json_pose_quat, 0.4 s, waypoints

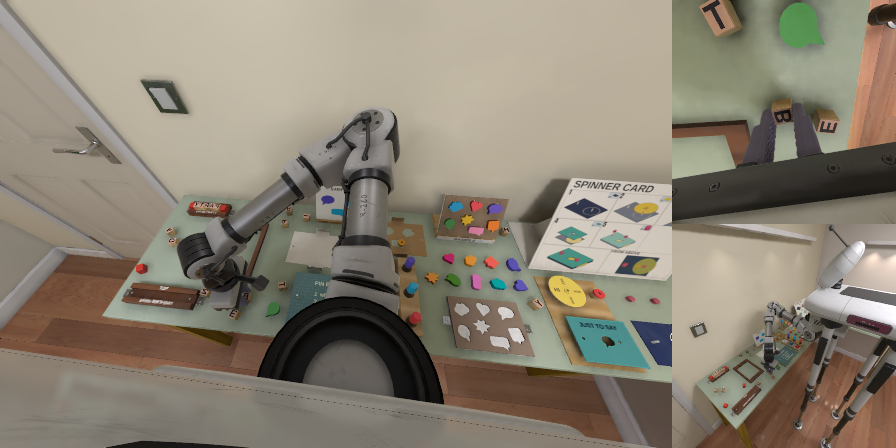R 399 266 25, 0 0 -100, -99 -16 0, 20. Base. Head 7 54. Camera 242 9 604, 58 7 -81, 12 -99 0
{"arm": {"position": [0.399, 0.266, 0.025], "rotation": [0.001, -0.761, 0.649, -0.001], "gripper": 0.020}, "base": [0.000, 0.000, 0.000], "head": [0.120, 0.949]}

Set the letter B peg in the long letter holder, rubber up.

{"arm": {"position": [0.397, 0.278, 0.064], "rotation": [0.001, -0.760, 0.650, -0.001], "gripper": 0.000}}
